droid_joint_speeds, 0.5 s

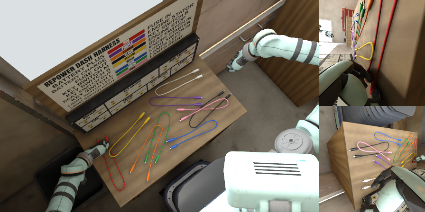R joints 60 104 -49 119 125 -69 -68, 459 -367 166, 56 -31 -77, -22 84 -50, 11, tips 14 23 90, 15 56 91, 5 37 62. L joints 93 75 -120 95 7 28 6, 540 266 3, 58 -13 -80, 20 98 -2, 10, tips 14 -23 90, 15 -56 91, 5 -36 63. Torso joints 208. Base. Camera 242 160 1075, 25 -18 -95, -60 -80 0

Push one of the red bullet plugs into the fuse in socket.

[0.00, 0.00, 0.00, 0.00, 0.00, 0.00, 0.00, 0.87, 0.000, 0.000, 0.000, 0.000, 0.000, 0.000, 0.000, 0.000, 0.000, -0.03, -0.02, 0.02, 0.00, 0.02, -0.03, -0.01, 0.87, 0.002, 0.000, 0.001, 0.000, 0.000, 0.000, 0.000, 0.000, 0.000, 0.000, 0.000, 0.000, 0.000]
